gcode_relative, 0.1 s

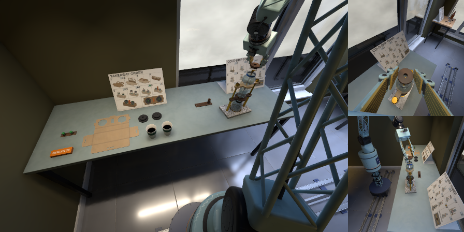R 729 -501 429, 34 -56 -76, -86 -51 0, 56. Base. Camera 56 191 847, 64 -16 -75, -24 -97 0

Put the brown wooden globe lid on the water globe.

G91 G1 X-0.4 Y-0.1 Z-1.6 A0.0 B0.0 C0.0 S46.5
